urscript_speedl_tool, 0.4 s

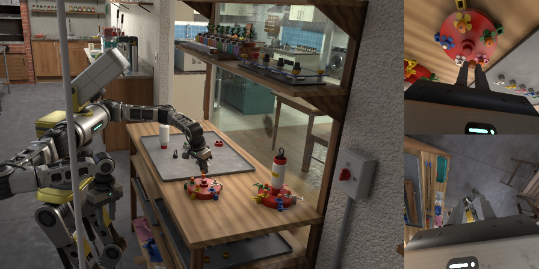R -289 695 1008, 0 100 0, -63 0 -78, 37. L 44 693 1419, 24 95 18, -60 0 80, 16. Base. Camera 796, 2 35 94, 100 -5 0

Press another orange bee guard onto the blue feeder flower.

speedl(in_tool([0.000, 0.000, 0.000, 0.00, 0.00, 0.00]), a=5) # right
rq_move(170) # right
speedl(in_tool([0.021, -0.152, 0.034, 0.01, -0.01, 0.03]), a=5) # left
rq_move(237) # left
set_base([0.000, 0.000, 0.000])
